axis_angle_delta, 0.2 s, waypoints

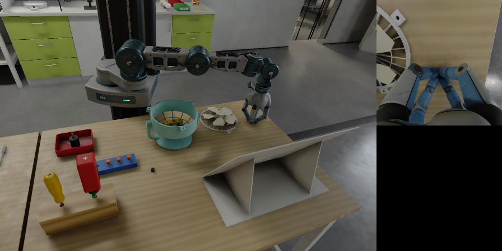R 146 688 20, 0 1 -100, 43 90 1, 8, tips 0 -13 157, 14 0 157, 0 13 157, -14 0 158. Base. Camera 1036 395 654, -78 -1 -62, -7 99 8

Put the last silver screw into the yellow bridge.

position: -1.9 -0.6 0.0; rotation: 0.00 0.00 1.00 9.5; gripper: 0.8; thumb: 0.0 0.0 0.0; index: 0.0 0.0 0.0; ring: 0.0 0.0 0.0
base: 0.0 0.0 0.0
